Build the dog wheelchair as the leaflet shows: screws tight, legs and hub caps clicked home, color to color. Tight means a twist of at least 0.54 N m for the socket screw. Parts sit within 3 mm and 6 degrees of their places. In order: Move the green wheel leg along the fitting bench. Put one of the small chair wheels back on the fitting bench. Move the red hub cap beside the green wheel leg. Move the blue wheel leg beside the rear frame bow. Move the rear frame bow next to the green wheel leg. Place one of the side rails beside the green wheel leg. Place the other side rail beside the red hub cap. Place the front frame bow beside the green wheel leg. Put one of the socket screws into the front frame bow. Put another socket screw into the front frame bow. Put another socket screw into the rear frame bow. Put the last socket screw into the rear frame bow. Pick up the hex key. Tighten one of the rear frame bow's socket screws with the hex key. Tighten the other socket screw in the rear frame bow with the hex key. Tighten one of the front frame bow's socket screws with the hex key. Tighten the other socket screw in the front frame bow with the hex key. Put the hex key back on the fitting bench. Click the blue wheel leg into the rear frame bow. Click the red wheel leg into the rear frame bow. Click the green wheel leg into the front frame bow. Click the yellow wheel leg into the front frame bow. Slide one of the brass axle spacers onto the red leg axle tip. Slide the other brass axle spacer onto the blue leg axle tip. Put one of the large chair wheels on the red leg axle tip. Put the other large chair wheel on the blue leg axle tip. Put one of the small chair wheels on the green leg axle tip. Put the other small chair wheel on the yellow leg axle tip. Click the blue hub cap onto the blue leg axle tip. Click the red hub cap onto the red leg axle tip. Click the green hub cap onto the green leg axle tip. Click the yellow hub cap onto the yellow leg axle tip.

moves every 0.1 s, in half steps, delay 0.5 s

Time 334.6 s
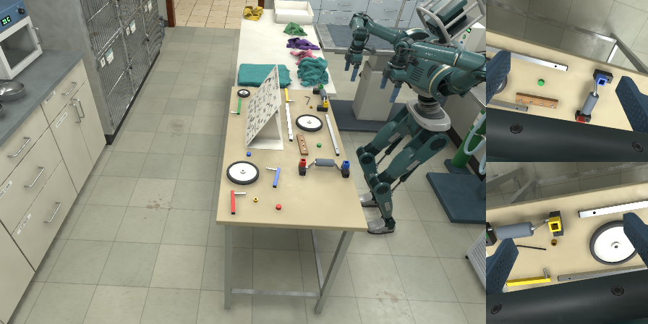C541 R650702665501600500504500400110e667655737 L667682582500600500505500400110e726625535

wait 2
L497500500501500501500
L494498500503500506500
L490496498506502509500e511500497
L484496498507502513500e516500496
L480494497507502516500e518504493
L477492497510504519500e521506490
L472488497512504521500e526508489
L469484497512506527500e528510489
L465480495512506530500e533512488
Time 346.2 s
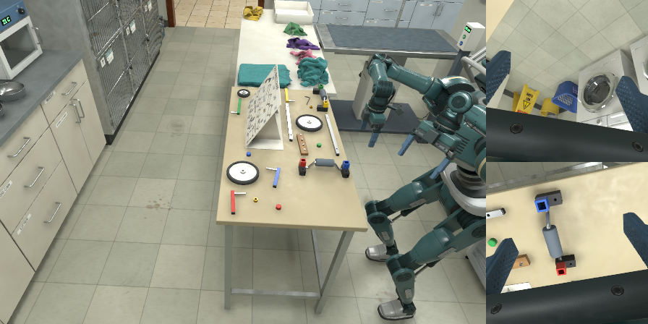C541 R635702524501600500501500400110e655655593 L641667440468593481551500414110e699632388

B504530499
B504529499
B504528499
B503527499
B503525499
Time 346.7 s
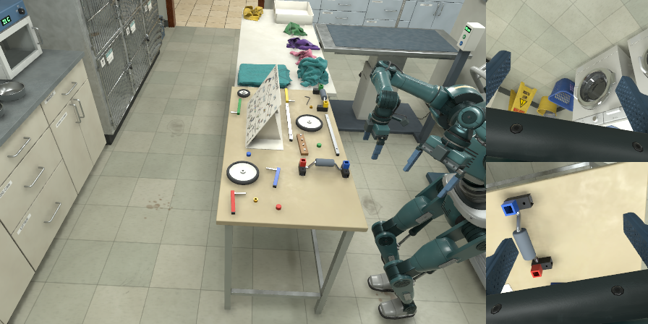C541 R633702506501600500500500400110e653655575 L638667422468593481550500414110e696632370

B503523499
B503522499
B502521499
B502519500
B502517500
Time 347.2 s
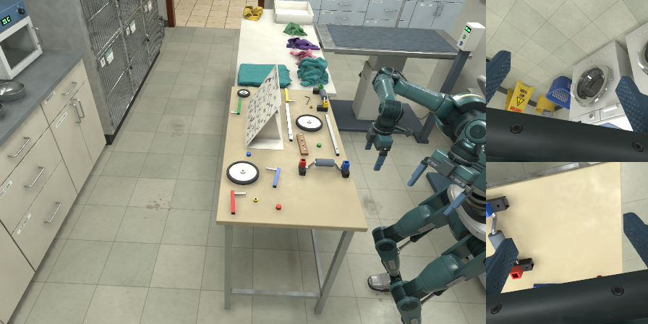C541 R631702491501600500500500400110e652655561 L636667407468593481550500413110e694632355

B502515500
B502514499
B502512499
B501510500
B501508500
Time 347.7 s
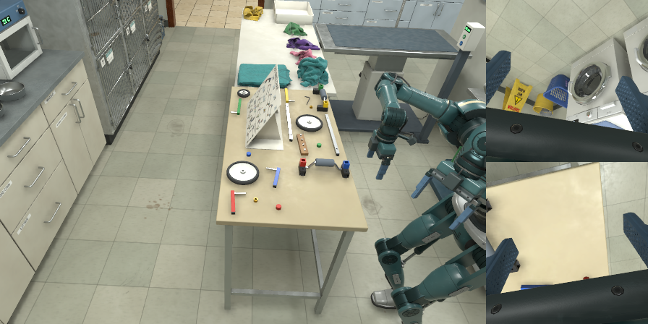C541 R630702480501600500500500400110e651655550 L635667396468593481550500413110e693632344

B501507500
B501505500
hold
B500501499
B500502497
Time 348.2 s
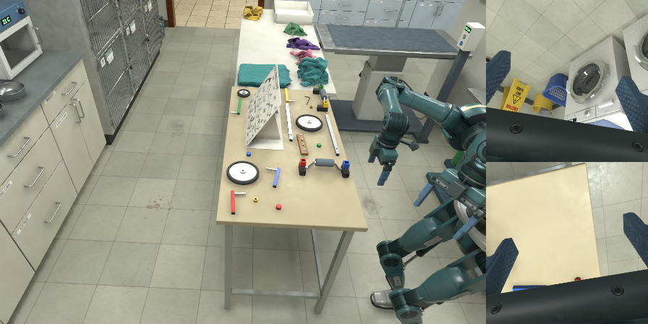C541 R629702473501600500500500400110e650655544 L633667390468593481550500413110e691632338

B500504495
B500506491
B500508487
B500511483
B500513479
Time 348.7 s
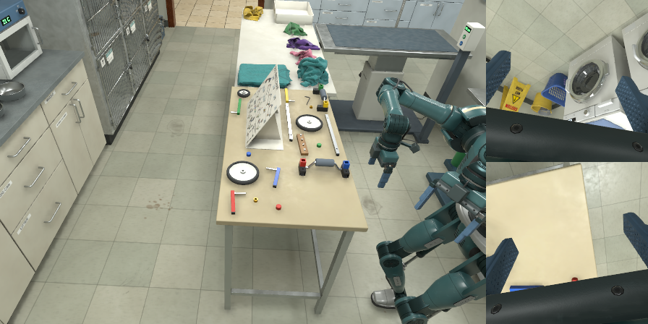C541 R629702472501600500499500400110e650655543 L633667388468593482549500413110e691632337

B500516476
B500518472
B501520469
B501522466
B501524463
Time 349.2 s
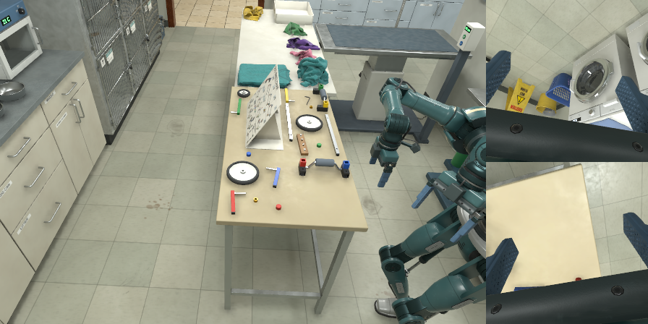C541 R630702472501600500495500400110e655655542 L630667388467593483546500411110e684632334

B501525460
B501527456
B501529454
B501531451
B501533449
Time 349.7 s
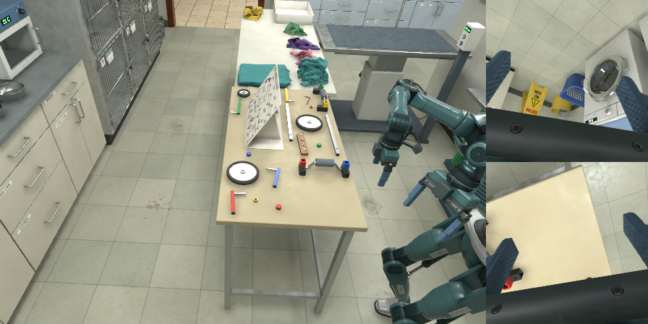C541 R632702473501600500483500401110e665655539 L622667390465593487535500406110e670632329

B502534447
B502535445
B502536443
B502537441
B502538441
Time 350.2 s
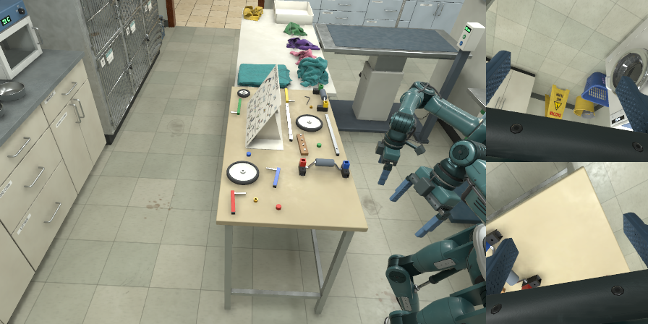C541 R635702474501600500467500406110e680655534 L612667394464593493518500402110e647632326

B502539439
B502539438
B502540437
B502540437
B502540437
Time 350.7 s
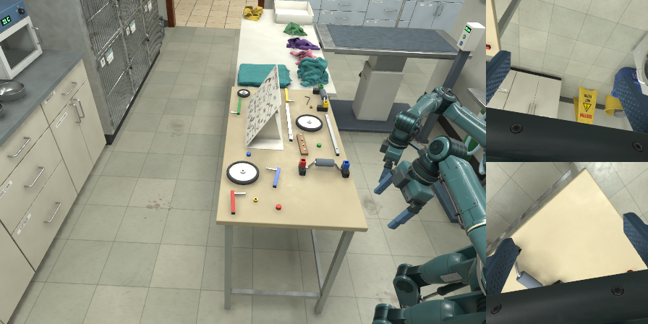C541 R640702475501600499447500415110e696655523 L600667401463593501497500400110e619632328

B503540437
B503541437
B502540437
B502539438
B502539439
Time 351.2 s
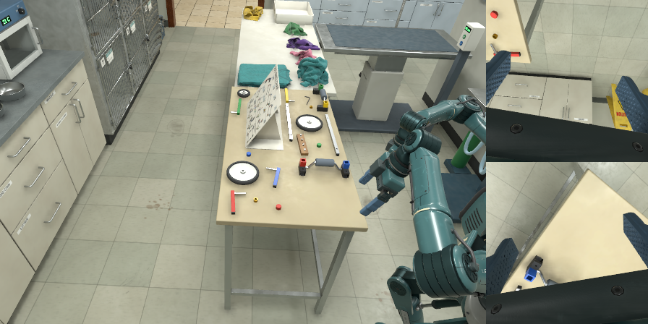C541 R645702474501600499427500431110e711655508 L587667413464593510472500404110e590632336

B502539440
B502538441
B502536442
B502535444
B501534446
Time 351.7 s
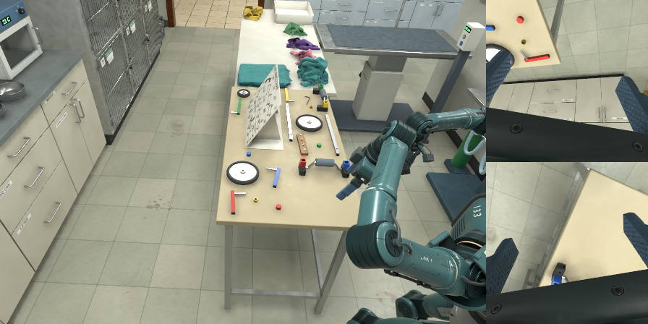C541 R649702473500600499414500448110e721655490 L580667425467593518452500412110e564632351

B501533449
B501531451
B502529454
B501528456
B501527459
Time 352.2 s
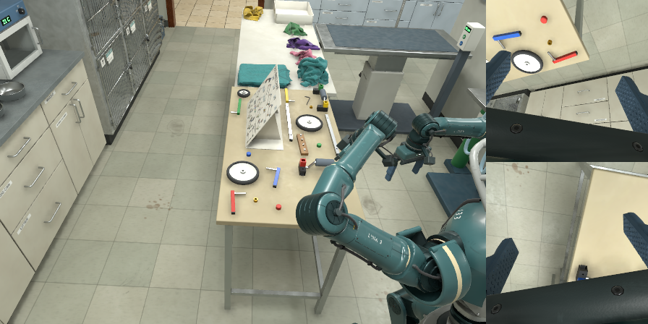C541 R653702470500600499405500468110e727655472 L575667439472593524434500425110e543632370

B501525462
B501523464
B500520467
B500518471
B500516475
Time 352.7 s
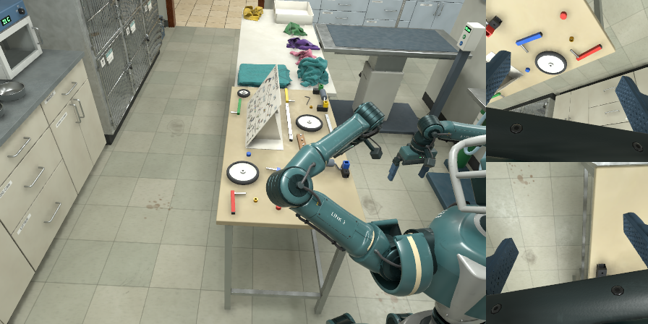C541 R655702468500600499401500486110e729655456 L573667451477593529422500438110e530632388

B501514478
B501512482
B500509486
B500506489
B500504493
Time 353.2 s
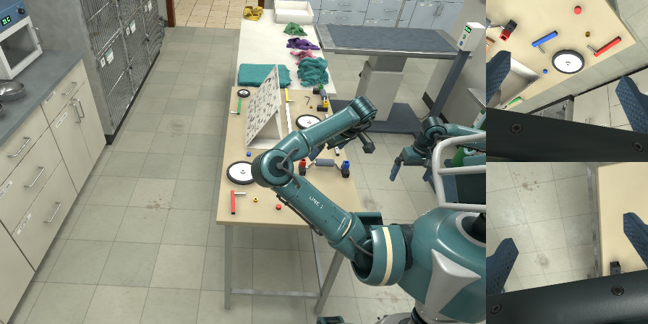C541 R657702465500600499400500499110e728655446 L573667460481593532414500449110e523632401

B500502497
B500502499
B500503500
B500505500
B500507500
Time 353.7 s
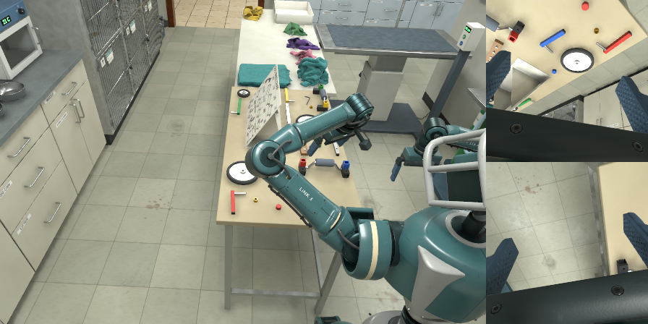C541 R658702465500600499400500504110e728655441 L574667463483593533412500453110e521632407

B500510500
B500512500
B500514500
B500516500
B500518500
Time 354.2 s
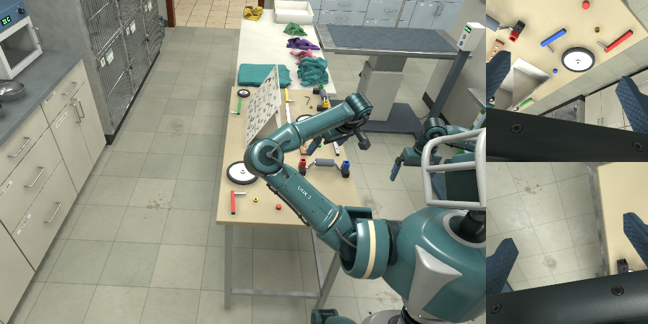C541 R656702465500600499400500504110e726655441 L572667464483593533412500453110e519632407

B500520500
B500522500
B500524500
B500526500
B500527499
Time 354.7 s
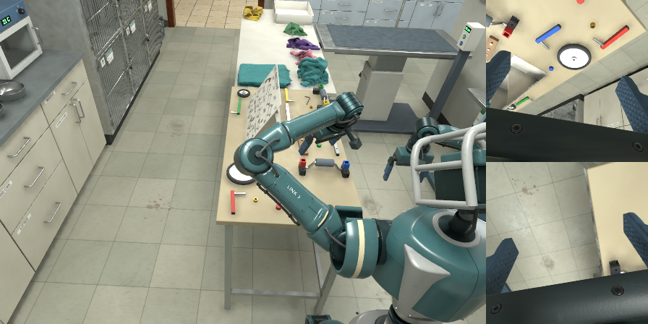C541 R649702465500600499400500504110e718655442 L565667464483593533412500453110e511632408

B500529499
B500531500
B500532500
B500533500
B500534500
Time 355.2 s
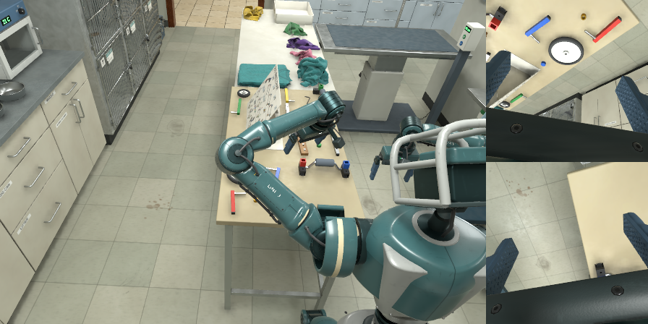C541 R634702466500600499400500504110e705655442 L551667464483593533412500453110e497632408

B500536500
B500537500
B500538500
B500539500
B500540499
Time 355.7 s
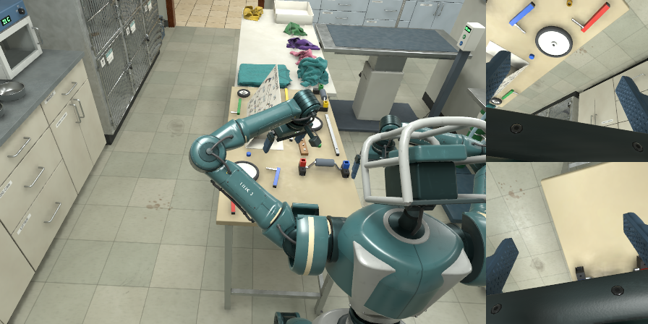C541 R619702466500600499400500504110e687655443 L535667465483593533412500453110e480632409

B500539499
B500540500
B500541500
B500541500
B500540500
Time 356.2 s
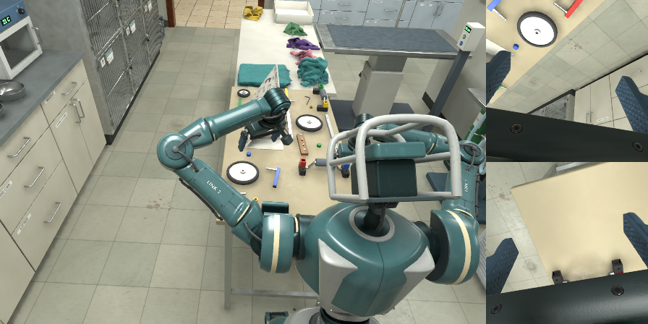C541 R598702467500600499400500504110e666655444 L515667466483593533412500453110e459632410

B500541500
B500541499
B500540499
B500539500
B500539500
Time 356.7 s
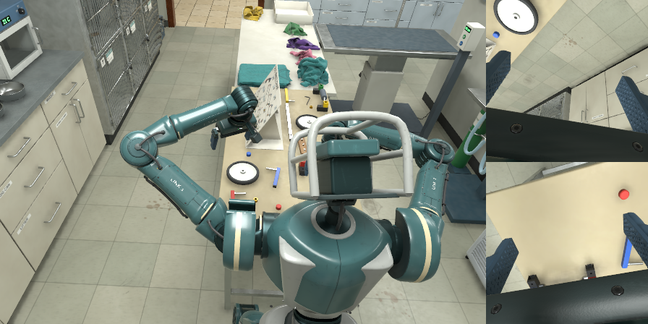C541 R576702468500600499400500504110e645655444 L493667467483593533411500454110e437632411

B500538500
B500538500
B500537500
B500535500
B500534500
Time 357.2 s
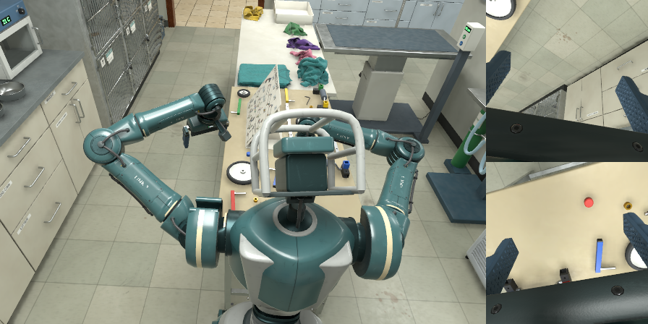C541 R555702469500600499400500504110e623655445 L471667468483593533411500454110e416632412

B500532500
B500531499
B500530499
B500529500
B500527500
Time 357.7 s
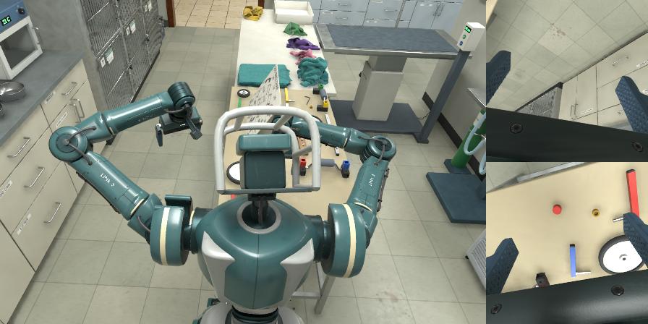C541 R535702470500600499400500505110e604655446 L451667469483593533411500454110e396632413

B500524500
B500522500
B500521500
B500519500
B500517500
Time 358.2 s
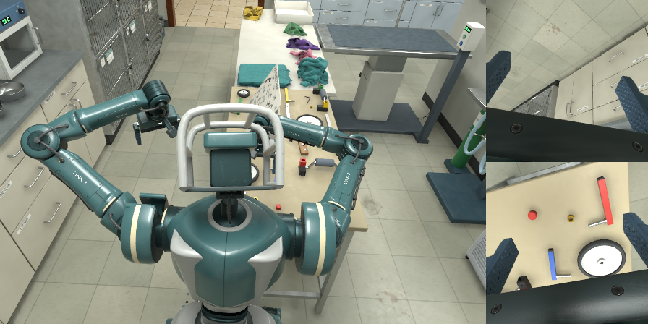C541 R519702470500600499400500505110e588655447 L435667470483593533411500454110e380632414

B500515500
B500513500
B500511500
B500509500
B500506500
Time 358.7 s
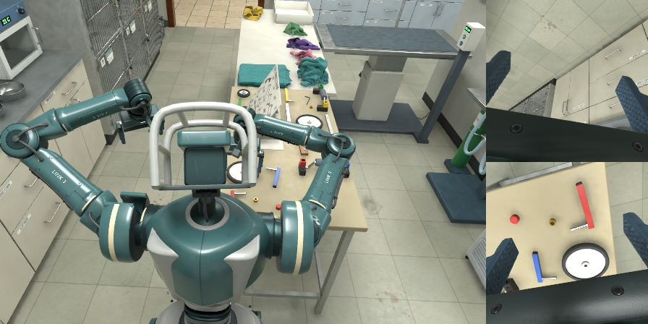C541 R507702471500600499400500505110e577655447 L423667470483593533411500454110e369632414

B500504500
hold
B500501499
B500502497
B501505494
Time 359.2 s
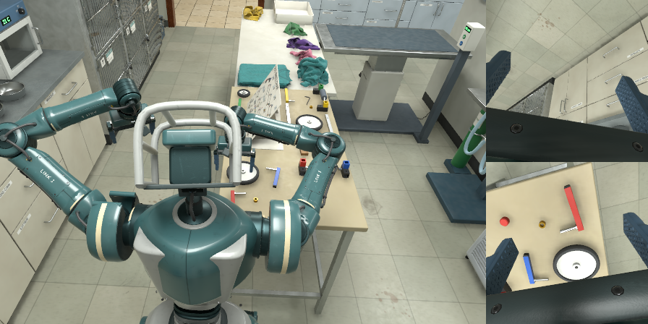C541 R501702471500600499400500505110e571655447 L417667470483593533411500454110e364632414

B501507492
B502508490
B502510488
B503512485
B503515482
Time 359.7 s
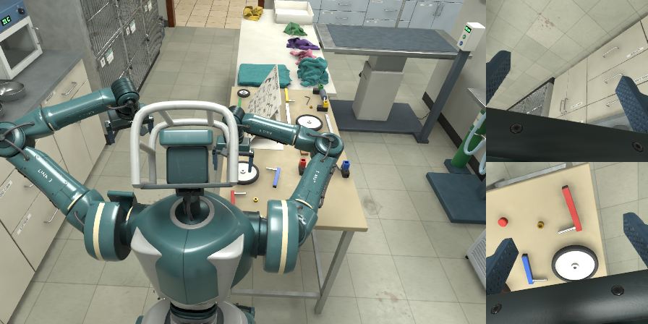C541 R501702471500600499400500505110e571655447 L417667471483593533411500454110e363632416

B503516480
B503518479
B504519477
B504521475
B505522472
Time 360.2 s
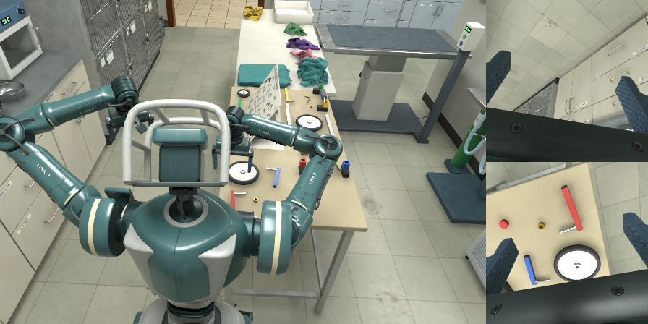C541 R500702472500600499401500511110e568655444 L416667476485593534409500459110e359632423

B505524470
B506526468
B506527467
B506529465
B506530464
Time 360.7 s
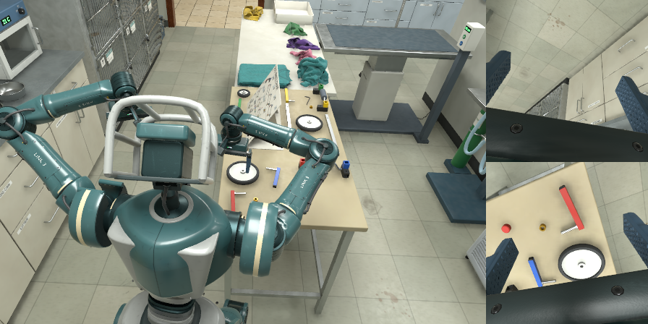C541 R498702472500600499402500518110e564655438 L415667483487593535406500467110e354632437

B507531462
B507532460
B508533459
B508535458
B508536456
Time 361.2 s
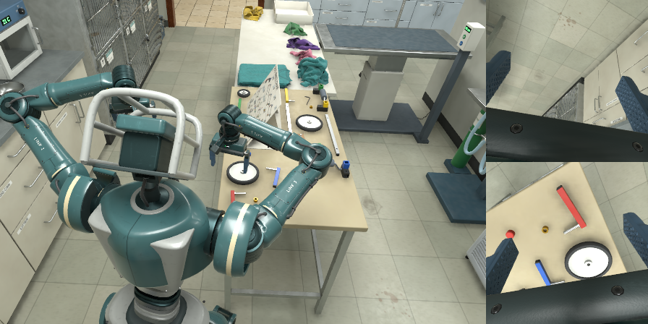C541 R497702473500600499405500531110e557655431 L416667494492593536402500479110e349632457

B508537455
B509538454
B509538454
B509539452
B509539451
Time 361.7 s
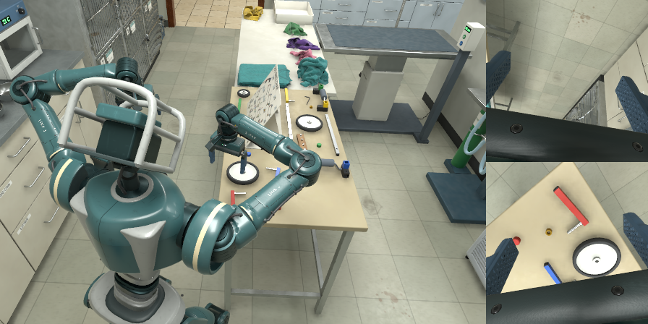C541 R495702475499600499411500545110e548655424 L418667508498593537400500494110e346632482

B509539451
B509540451
B509540451
B509541450
B510541450
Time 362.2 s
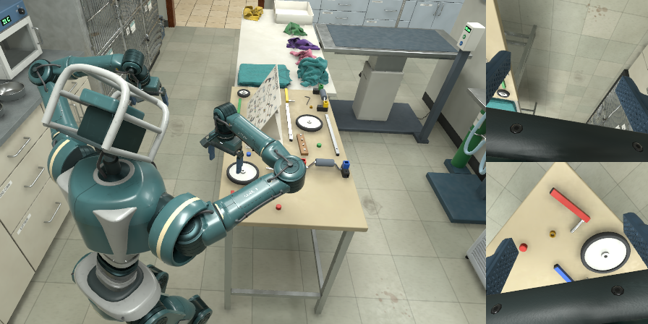C541 R493702477499600499420500560110e536655417 L423667523504593537401500512110e348632510

B510541450
B509541450
B509541450
B509540451
B509540451
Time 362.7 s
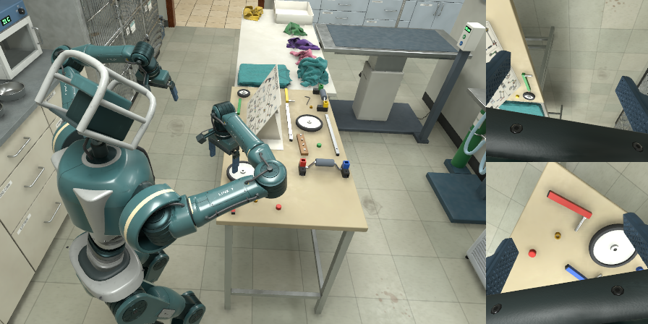C541 R491702480499600500434500575110e523655413 L432667539512593535405500532110e355632539

B509539451
B509538453
B509538453
B509537455
B508537455
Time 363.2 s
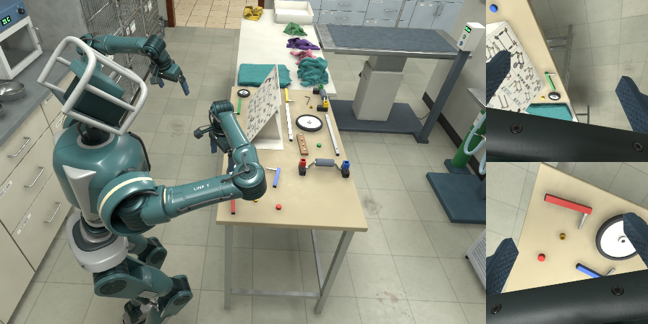C541 R490702482499600500448500585110e509655411 L442667551517593533412500547110e368632566

B508536456
B508535457
B508534458
B507533460
B507531462
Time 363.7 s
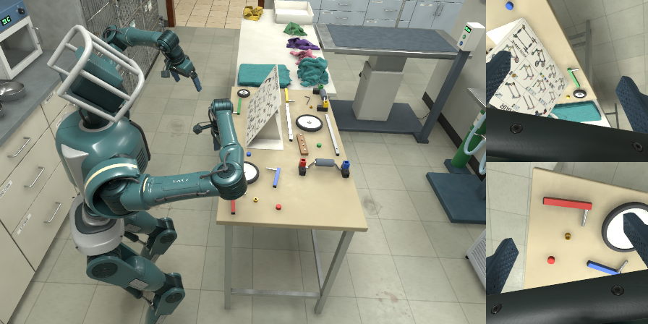C541 R490702485499600500463500593110e496655411 L455667561523593529422500562110e384632589

B506530463
B506529464
B506528466
B506526469
B505524471
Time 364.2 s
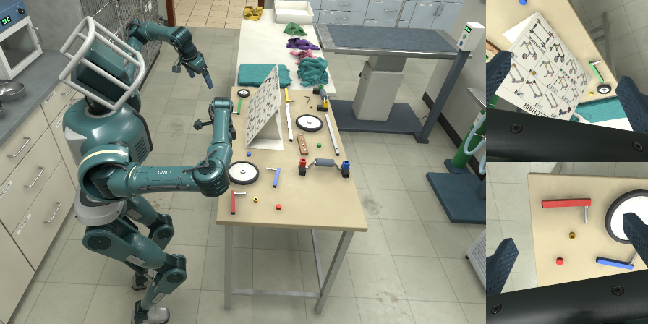C541 R490702488499600500480500598110e484655414 L468667569528593525433500574110e401632607

B505523472
B504521474
B504519476
B504517479
B503516480
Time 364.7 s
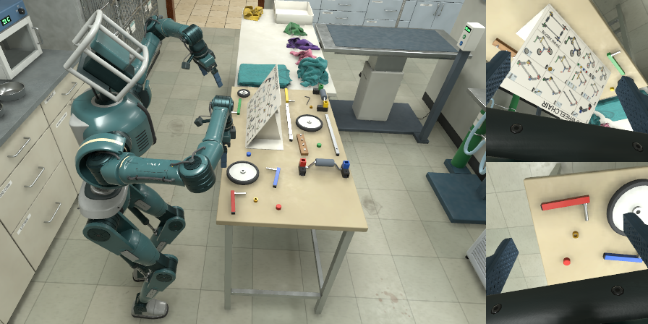C541 R490702490499600500492500600110e475655417 L479667573530593521443500582110e417632619

B503514483
B502512485
B502511487
B502509490
B501506493
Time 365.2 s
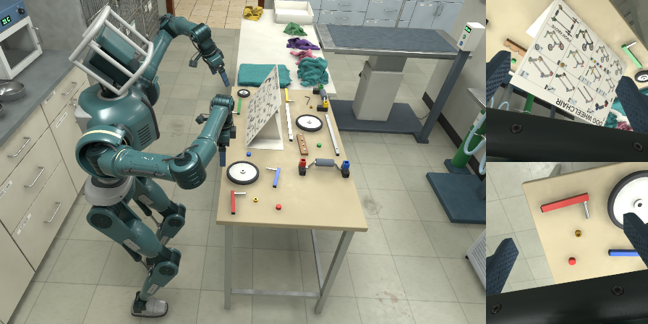C541 R491702491499600500501500600110e469655420 L487667575532593518451500587110e429632626

B501504495
B500503496
hold
hold
hold
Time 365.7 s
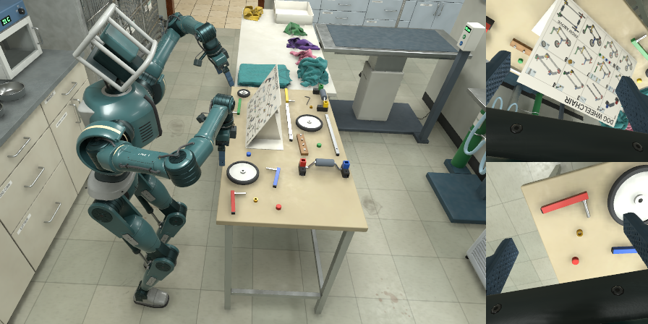C541 R491702492499600500505500600110e466655422 L490667576533593517454500589110e435632630

hold
hold
hold
R500506500e500506500 L500506500e500506500
R500520500e500520500 L500520500e500520500
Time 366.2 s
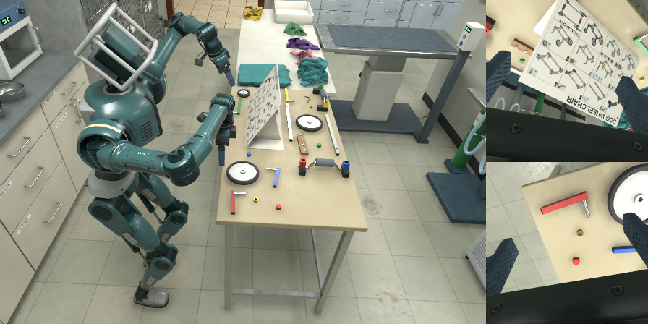C541 R491702492499600500506500600110e466655422 L491667576533593517455500589110e436632630

R500538500e500536500 L500538500e500536500
R500550500e500546500 L500550500e501546501
R500550500e501548499 L500550500e501546501
R500546500e500544500 L500546500e501544501
R500542500e500542500 L500542500e500542500
R500542500e500542500 L500542500e500542500
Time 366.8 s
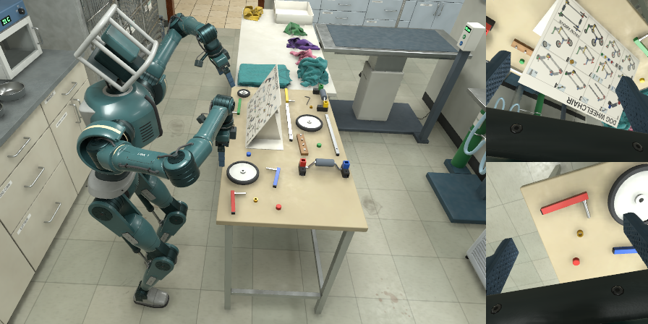C541 R491705492499600500506500600110e466659422 L491670576533593517455500589110e436636630

R500540500e500542500 L500540500e500540500
R500534500e500536500 L500534500e499538499
R500520500e499526501 L500518500e497528497
hold
R500498500 L500500500
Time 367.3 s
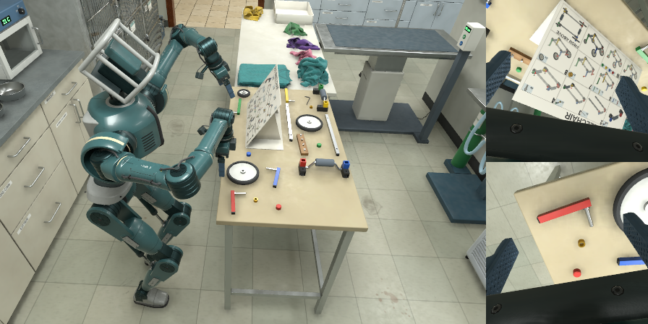C541 R491718492499600500506500600110e466672422 L491683576533593517455500589110e436648630

hold
hold
hold
B500501501
B502503503
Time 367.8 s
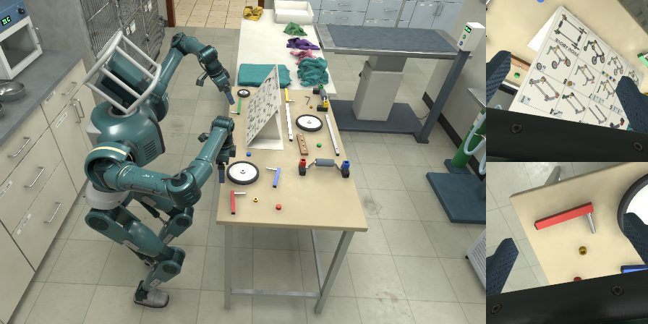C541 R491723492499600500506500600110e466677422 L491688576533593517455500589110e436654630

B504506507
B505510511
B507513514
B508516517
B510519521
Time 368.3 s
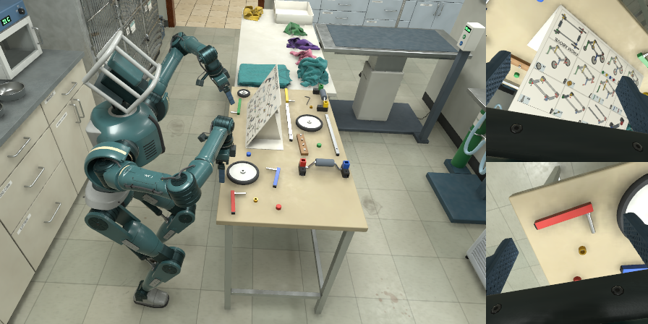C541 R491724493499600500506500600110e466677423 L491689577533593517455500589110e436654631

B511522524
B513524526
B514526529
B515529532
B516531534
